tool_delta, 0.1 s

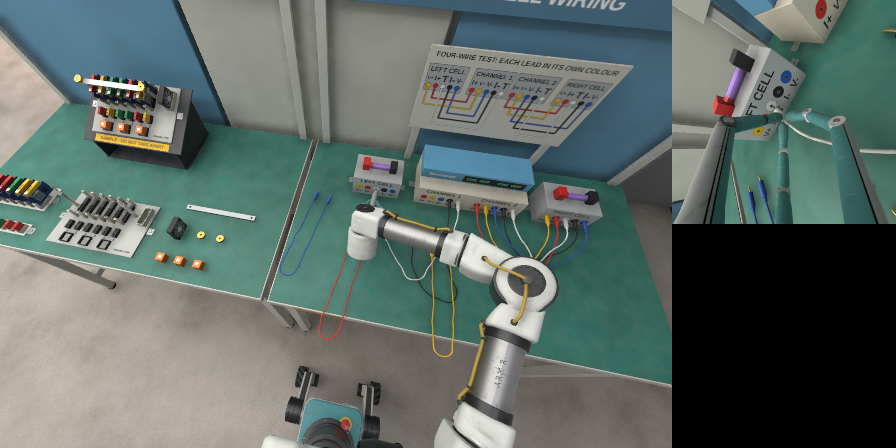R 132 840 551, 22 54 81, -14 84 -52, 6, tips 0 -9 199, 9 4 199, -9 4 199. Base. Camera 888, 0 88 48, 100 0 0

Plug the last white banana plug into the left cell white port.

R499495506500501500497t500501500i498500499m502499499
